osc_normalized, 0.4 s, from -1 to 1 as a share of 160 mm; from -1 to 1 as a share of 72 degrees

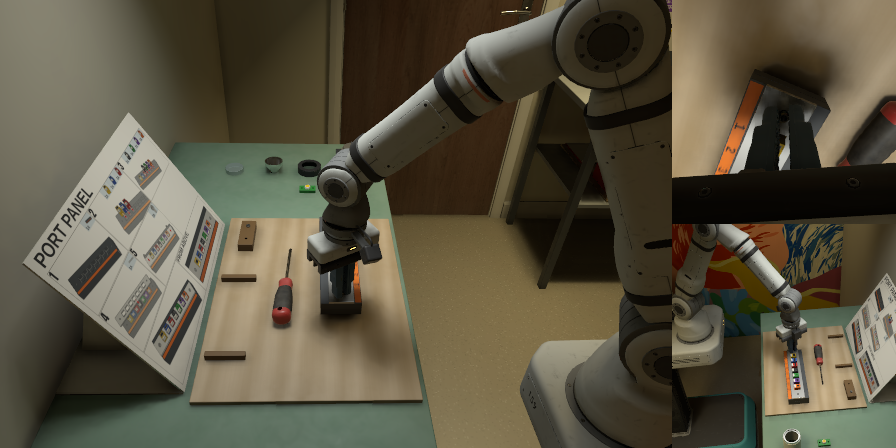R 469 -217 60, 0 0 -100, 89 46 0, 7. Base. Camera 529 409 674, -6 -80 -60, -100 5 3

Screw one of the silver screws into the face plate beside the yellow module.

[-0.005, 0.002, 0.000, -0.005, 0.004, -0.638, 1.00, 0.000, 0.000, 0.000]
